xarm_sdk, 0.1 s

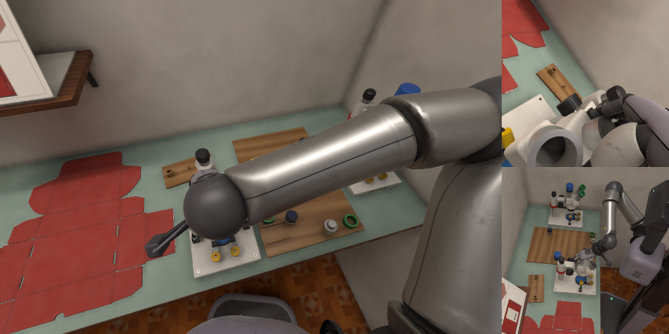R 306 104 204, 2 -1 -100, 89 45 2, 67, tips 12 0 105, 17 82 106, 4 76 106, -11 76 102. Base. Camera 125 6 587, 59 5 -81, 8 -100 0
arm.set_servo_cartesian([306.3, 104.1, 203.9, 179.0, 0.9, 116.6])
arm.set_gripper_position(705)
arm.move_thumb(12.1, -0.4, 104.8)
arm.move_index(17.3, 81.7, 106.5)
arm.move_middle(3.6, 76.4, 105.7)
arm.move_ring(-11.0, 75.7, 102.3)
base.move(0.0, 0.0, 0.0)

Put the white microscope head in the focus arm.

arm.set_servo_cartesian([305.6, 103.5, 204.2, 179.1, 0.9, 116.6])
arm.set_gripper_position(546)
arm.move_thumb(12.6, 28.7, 103.0)
arm.move_index(17.4, 69.0, 108.1)
arm.move_middle(4.0, 66.1, 104.6)
arm.move_ring(-10.9, 72.8, 102.3)
